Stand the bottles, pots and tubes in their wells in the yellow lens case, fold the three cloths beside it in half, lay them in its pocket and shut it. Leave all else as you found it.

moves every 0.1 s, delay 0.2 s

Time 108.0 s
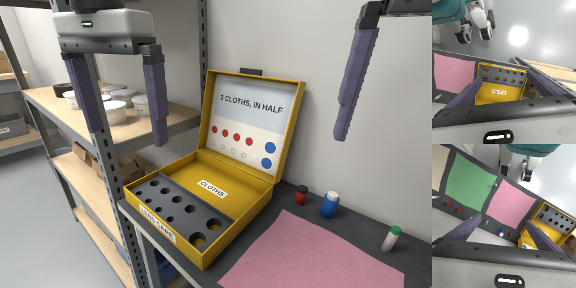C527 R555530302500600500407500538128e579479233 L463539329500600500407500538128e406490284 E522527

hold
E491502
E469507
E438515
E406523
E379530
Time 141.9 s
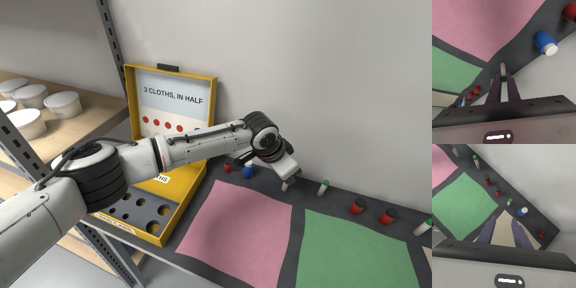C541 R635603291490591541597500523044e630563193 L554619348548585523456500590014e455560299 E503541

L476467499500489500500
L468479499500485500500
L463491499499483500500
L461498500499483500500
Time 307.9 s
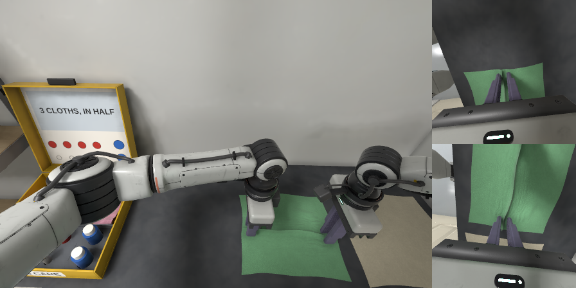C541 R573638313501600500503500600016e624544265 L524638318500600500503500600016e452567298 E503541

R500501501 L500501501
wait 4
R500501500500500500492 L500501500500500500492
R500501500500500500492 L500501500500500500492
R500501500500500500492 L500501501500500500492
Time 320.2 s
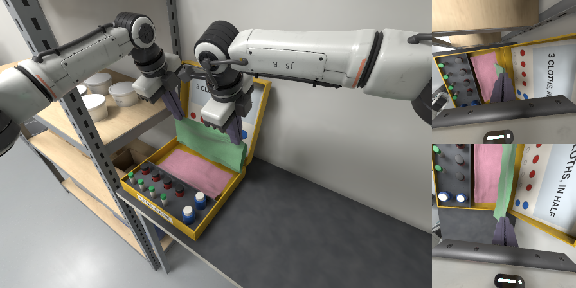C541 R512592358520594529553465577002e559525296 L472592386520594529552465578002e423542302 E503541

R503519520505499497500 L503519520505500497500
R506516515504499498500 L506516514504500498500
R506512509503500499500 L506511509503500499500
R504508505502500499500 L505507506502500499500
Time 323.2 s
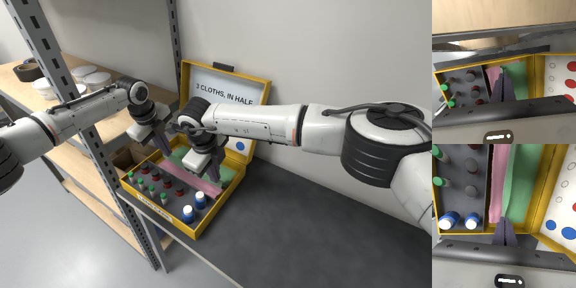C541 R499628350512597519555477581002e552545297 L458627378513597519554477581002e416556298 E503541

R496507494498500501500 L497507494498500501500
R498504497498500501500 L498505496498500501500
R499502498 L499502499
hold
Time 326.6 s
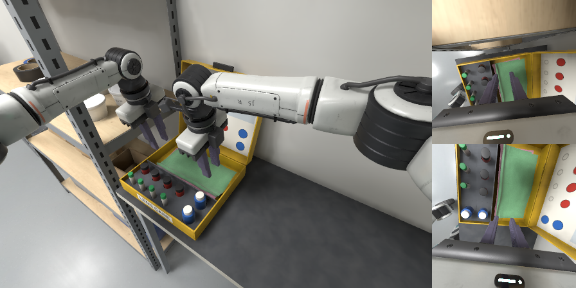C541 R497611347510598514555482582032e554536297 L456611375510598514555483581032e414547299 E503541

hold
hold
hold
R502504503500500500497 L502504503500500500497
R504508506501500500491 L504508506501500500500
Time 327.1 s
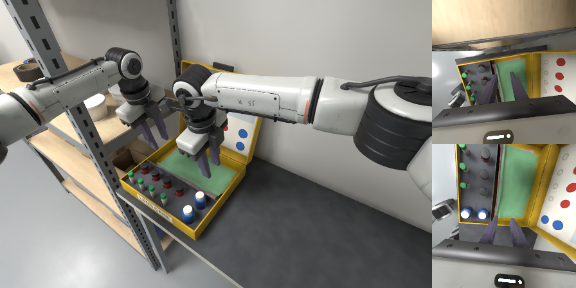C541 R497611347510598514555482582035e554536297 L456611375510598514555483581035e414547299 E503541

R506514509502500499500 L506514509502500499500
R508518512502500499483 L508518512502500499500
R509521514502500498500 L510521514503500498486
R511523516503500498497 L511524515503500498482
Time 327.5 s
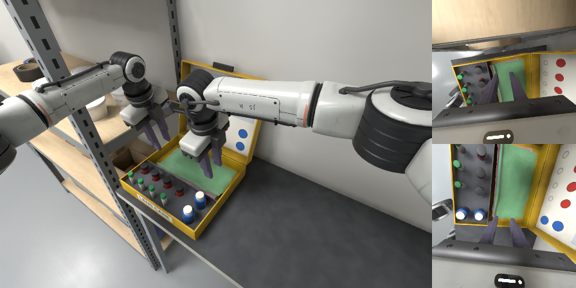C541 R499615350511598516555481581027e554539297 L458615378511598516555481581032e419550300 E503541

R510526514503500499500 L509526515503500498500
R508527512502500499500 L509526512
R505524508 L506523509
R503519505 L503519506501500500500
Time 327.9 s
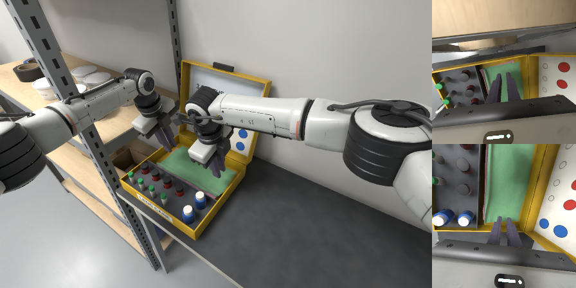C541 R504626356513597519555477580015e552545297 L463626384514597519555477580014e429555301 E503541

R502513504 L501513503
R501508502 L501508502
L501505501
R500501500
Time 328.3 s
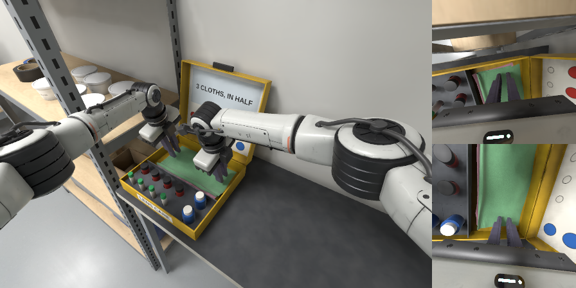C541 R505634358514597519554476580015e550549296 L464633386514597520555476580014e435557301 E503541

hold
hold
hold
hold
L500501500
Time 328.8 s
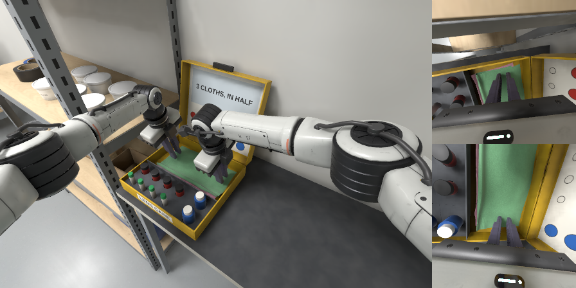C541 R505634359514597520554476580015e550549296 L464634386514597520555476580014e435557301 E503541

R500501500 L500502500
L500503500
hold
R499500499 L500502500
R498501498 L499502499
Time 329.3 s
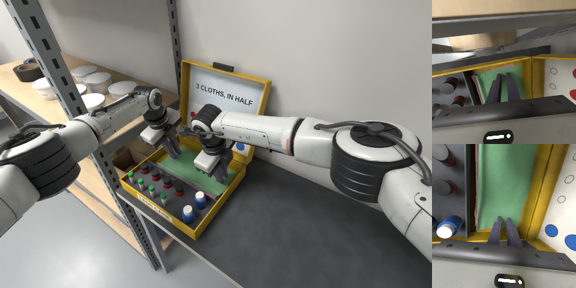C541 R505635359514597520555476580015e550550296 L464635386514597520555476580014e436558301 E503541

R498501497 L498502497
R498501497 L497503496
R498500497 L497503496
R498500497 L497502496
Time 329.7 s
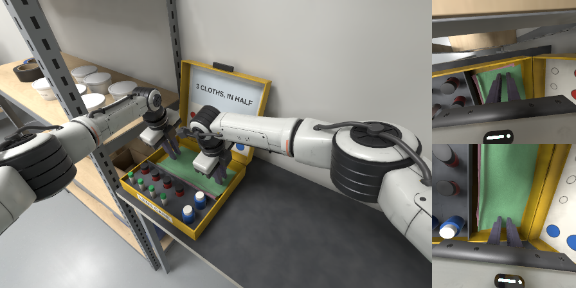C541 R505635357514597520554476580015e550550296 L464635386514597520555475580014e433559301 E503541

R498501497 L497503495
hold
hold
R500501500
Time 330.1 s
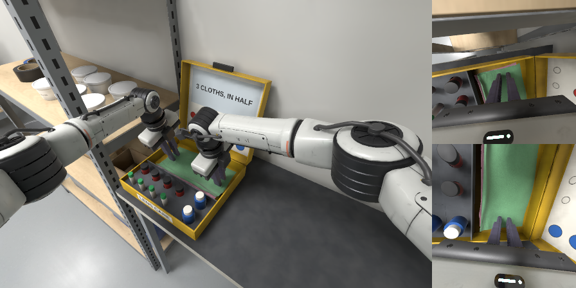C541 R504635356514597520555476580015e550550296 L463635385514597521555475580014e430559300 E503541

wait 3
R500501500
R500502500
R500503500 L499504499
R500503500
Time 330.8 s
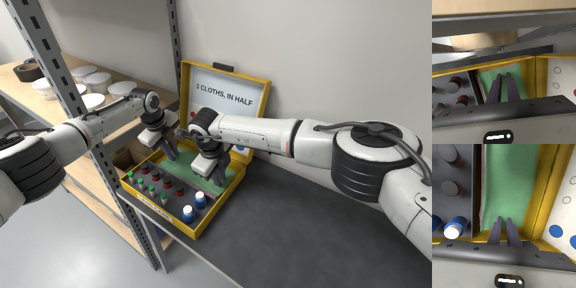C541 R504636356514597520555476580014e550550296 L463635385514597520555475580014e430559300 E503541

R499503500
R498503498 L498504498
R498503497 L498504497
R497503496 L498504497
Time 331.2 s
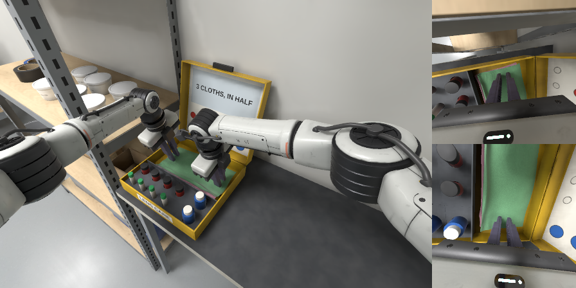C541 R504636356514597520555476580014e550550296 L463636385514597521555475580014e429559300 E503541

R497503496 L498504497
R497503496 L498505497
R497503495 L497505497
R497503495 L497504497
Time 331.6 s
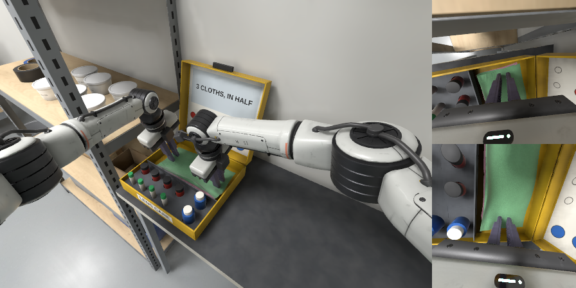C541 R503636355514597520555476580014e550550296 L463636384514597521555475580014e428559300 E503541

R498503496
hold
R499503499
hold
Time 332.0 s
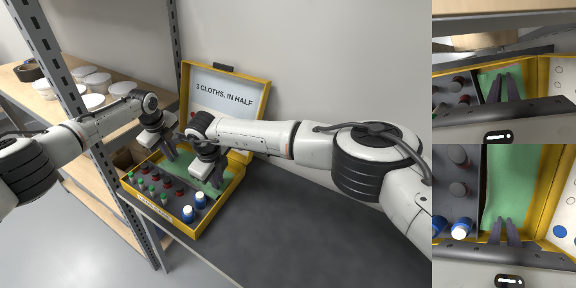C541 R502636354514597520554476580014e550550297 L462636384514597521555475580014e427560300 E503541

hold
R499496499 L498498497
R498489498 L497490495
R498478498 L496478495
R500469496500500500504 L498469494500499500504
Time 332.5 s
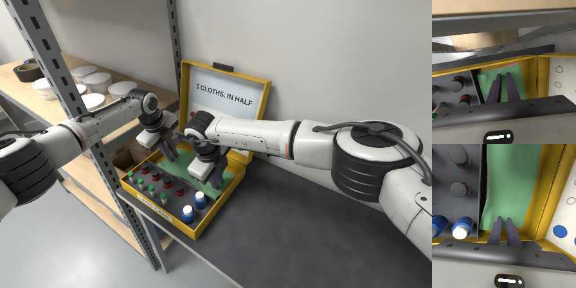C541 R502633353514597520554476580015e551548296 L462634382514597520555476580014e424559299 E503541

R507467492499498501500 L504467486498497501500
R515469487497495502510 L510469478497495502511
R524475483496493502500 L517475470496493502500
R530481480495492502505 L522481465495492502509
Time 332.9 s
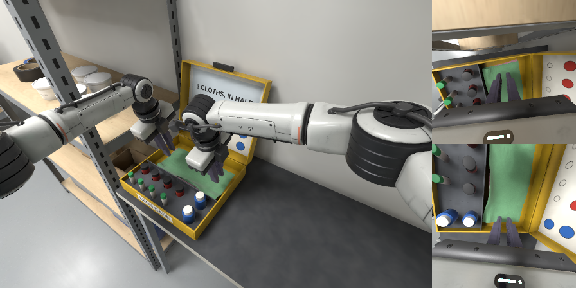C541 R505620350511598519552478583025e560540298 L463620376511598519551478583020e417554299 E503541

R533487480495490502500 L525487464494491503500e502491502
R536491481494489502500 L528491464494489503503
R538496482494489502500 L531496464494489502500
R538500483495489502503 L531500465495489501500
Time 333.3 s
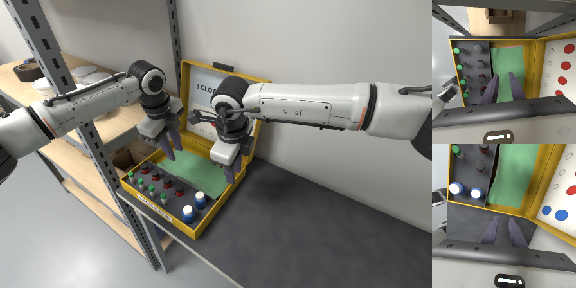C541 R517613342506599515541484590030e580535295 L472614363506599514542484590032e417551299 E503541

R538503485496489501500 L532503466496488501500
R539505486496488500500 L533505466496488501500
R539507486495488500500 L534506466495488501500
R538507486495488501500 L535506467496488501503
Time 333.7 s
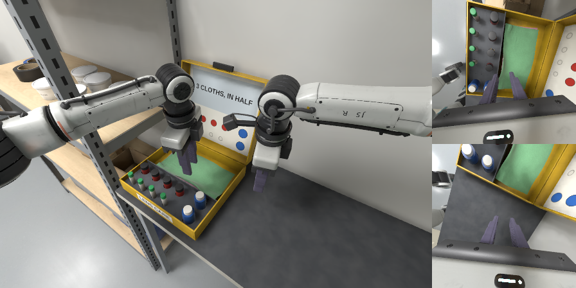C541 R536614334502600509523491597033e597536288 L488614345501600508523492597032e423553301 E503541

R537506486496488500500 L535506467496488500500
R536505487497489500503 L534506467496489500504
R531504489497491500500 L530505472497490500500
R524504492497492500500 L524503478497492500500e518503500
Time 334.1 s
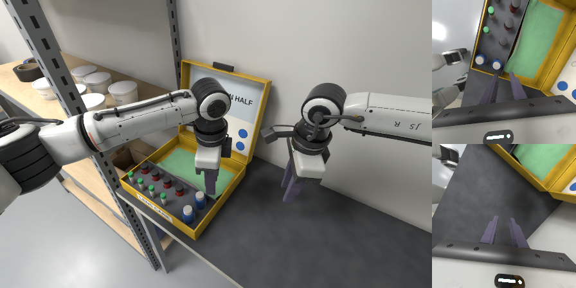C541 R550616329500600504507496600033e610537280 L501616332500600503507497600032e434556302 E503541

R516503494498494499500 L516502485498495500500e512500500
R510502496498497499500 L510502491499497500500
R505501498 L505501495
hold
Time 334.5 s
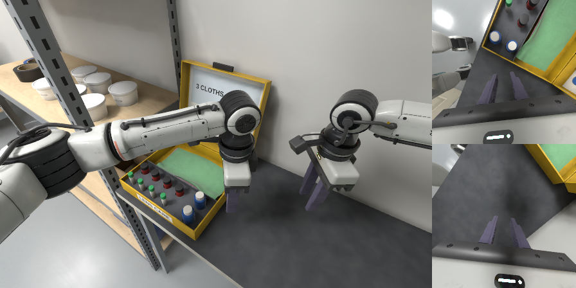C541 R560618326500600500496500600036e615538275 L511618324499600500496500600036e440557302 E503541

L500500500
hold
hold
B500500495
B501500487
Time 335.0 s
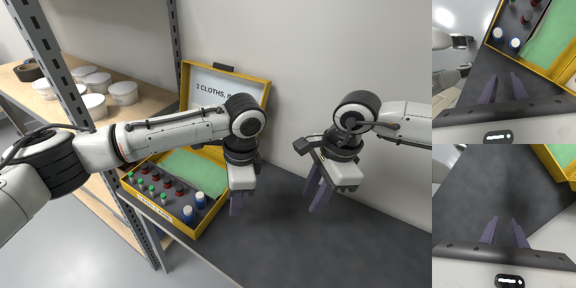C541 R561618325500600499496501600036e615538275 L512618323499600500496500600036e441557302 E503541

B503500478
R501500500 L501500500 B504500470
R501500500 B504500462
B505500454
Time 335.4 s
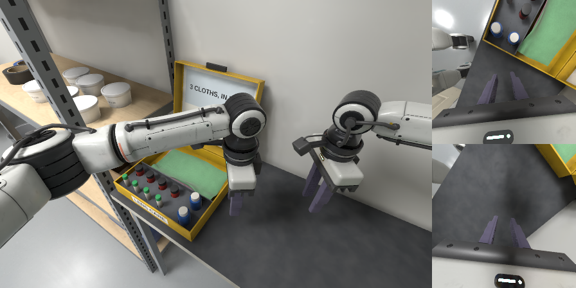C541 R561618325500600499496501600036e615538275 L512618323499600499496500600036e441557301 E503541

B506500447
B506499441
R501500500 L501500500 B507499435
R501500499 B507500430
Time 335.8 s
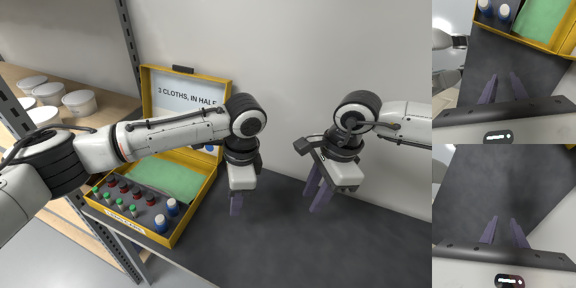C541 R561618325500600499496501600036e616538275 L512618323499600499496501600036e441557301 E503541

B508500426
B508499423
B509499421
B509499420
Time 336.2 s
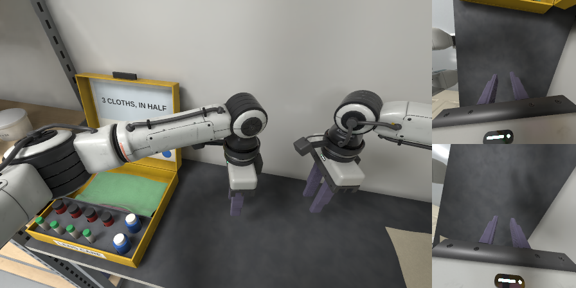C541 R561618325500600500496500600036e618538272 L512618323499600499496501600036e444557304 E503541

B508500420
L500500500 B508500421
B508499423
B508499426
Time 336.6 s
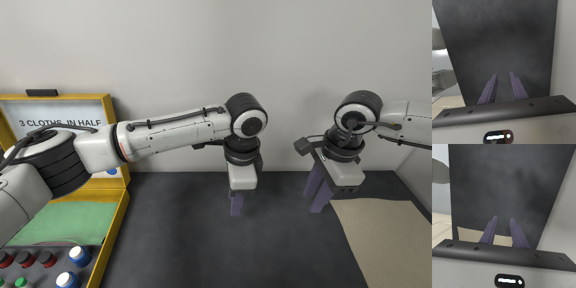C541 R561618325500600500496500600036e618538272 L512618323499600499496501600036e444557304 E503541

B508499430
B507500435
B506500440
B506500447
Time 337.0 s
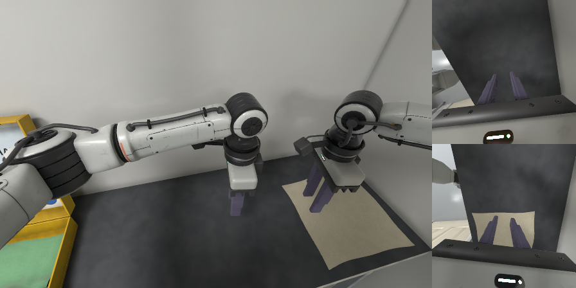C541 R561618325500600500496500600036e617538272 L512618323499600499496501600036e443557303 E503541

B505500454
L499500500 B504500461
B503500469
R499500500 B502500478
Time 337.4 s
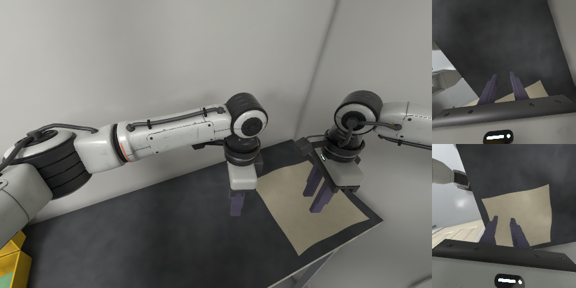C541 R561618325500600500496500600036e616538275 L512618323499600499496501600036e441557301 E503541

B502500487
R499500501 L499500501
hold
L499500500
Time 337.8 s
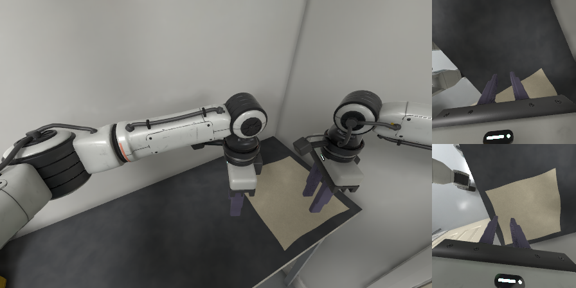C541 R561618325500600500496500600036e615538275 L512618323499600500496500600036e441557302 E503541

hold
hold
hold
R503501504500498500500 L503501501500498500500
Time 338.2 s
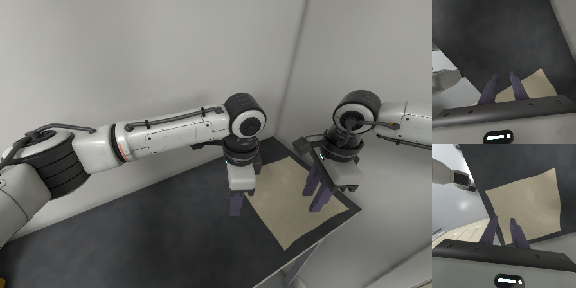C541 R561618325500600499496501600036e615538275 L512618323499600500496500600036e441557302 E503541

R506503509500496499500 L507503503500496499500
R510505515500494499500 L512505504500494499500
R513507520500491499500 L515506506500491499500
R516508524501489499500 L518508507501489498500
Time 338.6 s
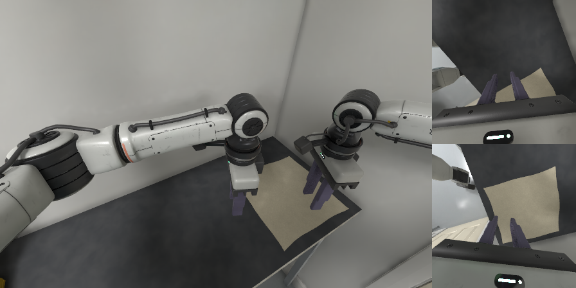C541 R563619329501600499490501599036e614539276 L515619324500600499490501599036e443558301 E503541

R517508527501488498500 L521508508501489497500
R517509528501488498500 L522508508501488498500
R517509528501488498500 L522509508501488498500
R516509528501488498500 L523509508501488498500
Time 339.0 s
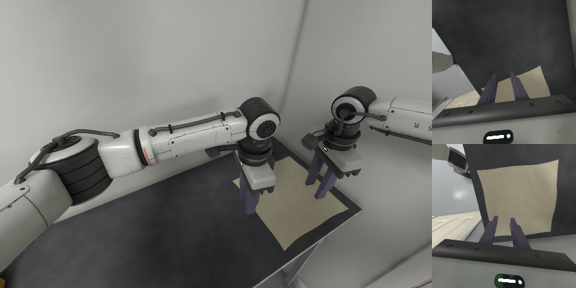C541 R571623341503600500473501596036e610541280 L524623327503600500473501596036e452559300 E503541

R515509528502488498500 L523510509501488498500
R513516525502490498500 L520516509501490498500
R511523520501492499500 L517523508502492498500
R507525513501495499500 L511524506
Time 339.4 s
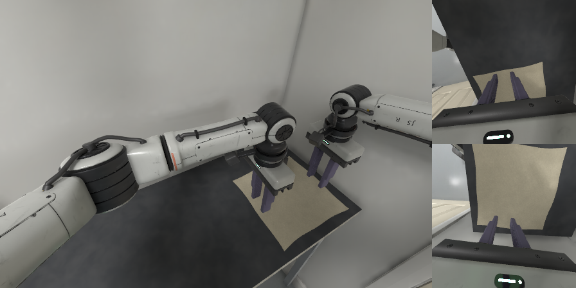C541 R577628353505600502456501590036e604544284 L533628331505600502456501590036e462561298 E503541

R504521507 L506521504501498500500
R502515503 L502515503
R502510502 L501510501
R501505501 L500505501
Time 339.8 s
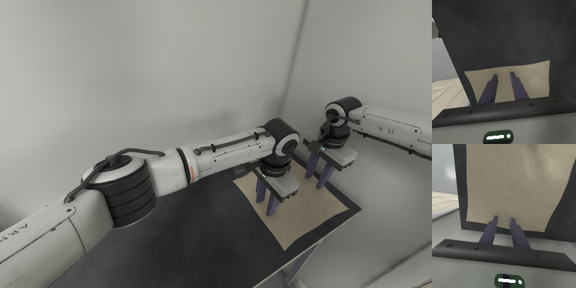C541 R580638356506600503452500588036e600549286 L536638333506600503452500588036e467564295 E503541

R500501500
L500500500
hold
R500500500
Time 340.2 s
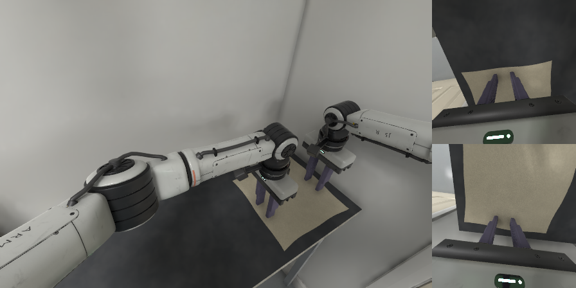C541 R580639357506600503452500588036e600550286 L536639333506600503452500588036e467565294 E503541

R500501500 L500502500
R500502500 L500503500
R500502500 L500504500
R500502500
R500503500
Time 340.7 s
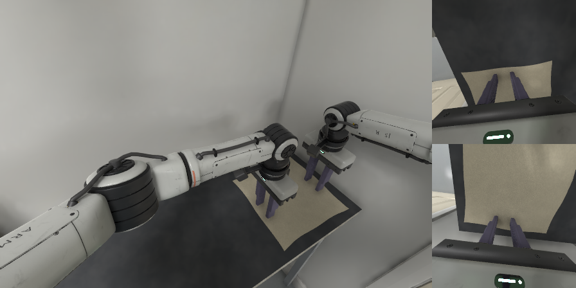C541 R580639357506600503452500588036e599550287 L537639333506600503452500588036e468565294 E503541

hold
R500504500
R500504500500500500490 L500504500500500500490
hold
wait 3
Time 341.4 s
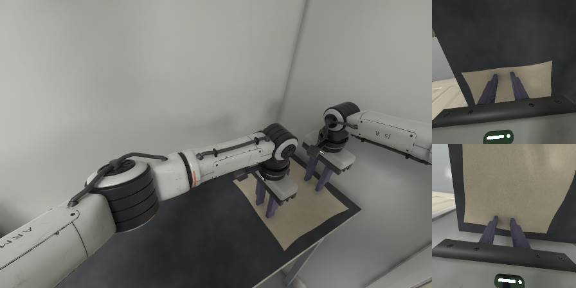C541 R580639357506600504453500588033e600551287 L537639334506600503452500588027e468565294 E503541

hold
R500504500500500500490 L500505500500500500490
L500504500
R500504500500500500497 L499504500500500500497
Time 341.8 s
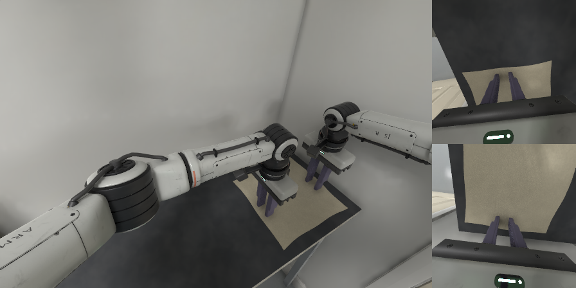C541 R580639357506600504453500588016e600551287 L537639334506600503452500588017e468565294 E503541

hold
hold
hold
R500504500500500500493 L499504500499500500493
R500504500500500500493 L499504500499500500493
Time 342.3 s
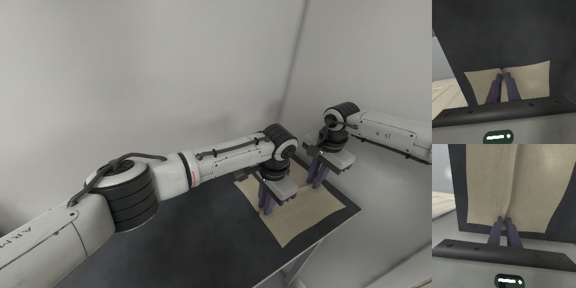C541 R580639357506600504453500588014e600551287 L537639334506600504452500588015e467565294 E503541

R500505501500500500495 L499504500500500500495
hold
hold
L499504500499500501500
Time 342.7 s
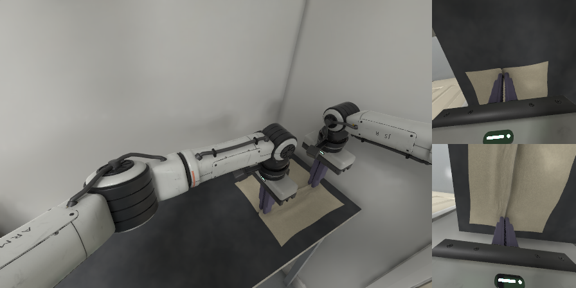C541 R580639357507600504453500588002e600550287 L537639334507600504452500588006e467565295 E503541

hold
hold
hold
hold
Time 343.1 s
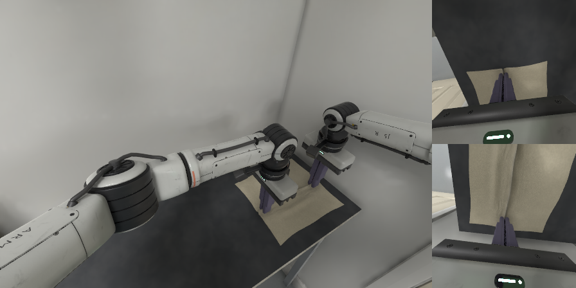C541 R580639357507600504453500588002e600550287 L537639334506600504452500588002e467565295 E503541

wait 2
R500502501 L499502500
R500498501 L499498500
R500493501 L499493500
R500487500 L500487500
R500483500 L500484500
R501483500 L500483500
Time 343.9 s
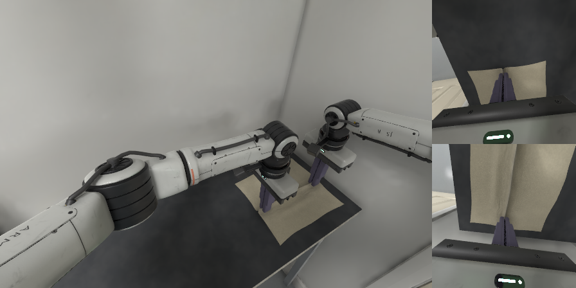C541 R580636357506600504453500588002e601549286 L537636333506600503452500588002e467564295 E503541

R501485500499500500500 L499485500
R500488500 L499488500
R500492500 L500493500
R500495500 L500496500
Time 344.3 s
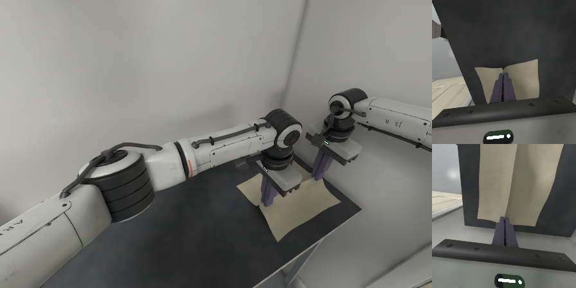C541 R580629357506600503453500588002e601546286 L536629333506600503452500588002e466561296 E503541

hold
L500499500
hold
hold
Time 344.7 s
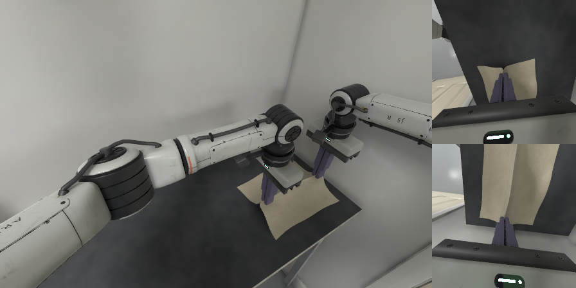C541 R580628357506600503453500588002e602545286 L537628333506600503452500588002e466561296 E503541

R500495500 L500495499
R500489500 L500490499
R500482500501500501500 L499483500500500501500
R500477499 L499476500
R499471498500500501500 L499471498501501501500
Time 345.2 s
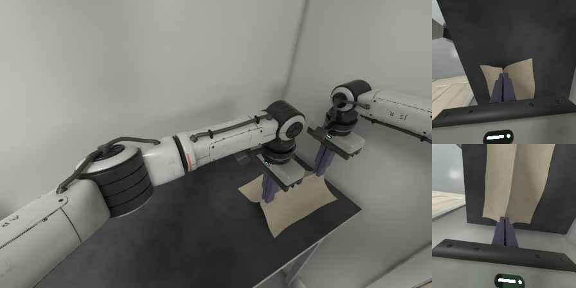C541 R580622356505600504452499588002e603543285 L536622333505600503452500588002e466559297 E503541

R498469496500501501500 L496469498501502502500
R496470489501505502500 L492471495501505502500
R495474481501508502500 L489474493501508502500e487487506
R494479476501510502500 L486478492501510502500e484489506
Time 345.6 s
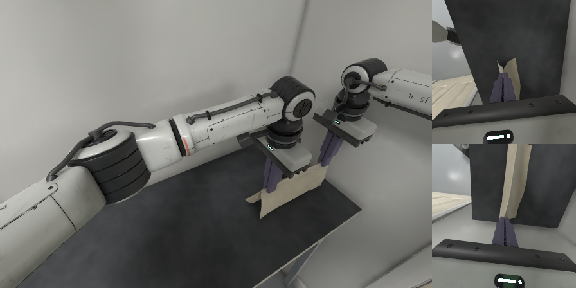C541 R578610354504600505455497589002e607537282 L535610332504600505456497590002e464553299 E503541

R493483474501511502500 L485483491501511503500e485491505
R492486474501511502500 L486486491501511503500e486493504
R492488473501511502500 L486487492501511502500e487495504
R492488473502511502500 L486488492501511502500
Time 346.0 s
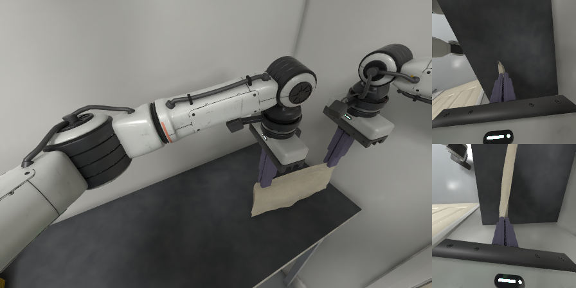C541 R575602343502600507470494595002e615533275 L529602328502600507471494595002e457549301 E503541

R491488473502511502500 L487488492502511502500
R491488473501512502500 L487488492502511502500e486490503
R490488473501512501500 L487488492501511502500e484484503
R490488473501511501500 L488488492502511502500e484486502
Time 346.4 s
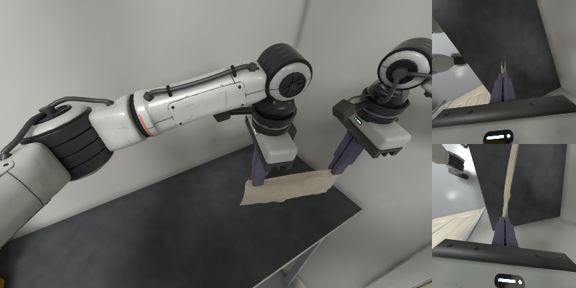C541 R571596331500599511487489599002e621531268 L523596325501599510488490599002e450546303 E503541

R490489473501511501500 L489488492502510501500e487486502
R491491477501510501500 L491490494501509501500e488486502
R493493482501508501500 L493493495501507501500e491489501
R496494488501505501500 L496494496501505501500e495492500
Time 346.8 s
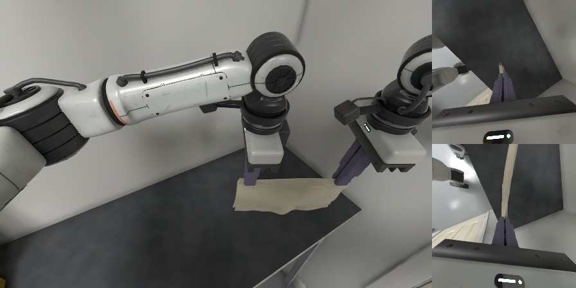C541 R567591320501599514503486599002e624530264 L518591322501599513504487599002e444540304 E503541

R497497492500503500500 L497496498500503501500
hold
hold
L500500500
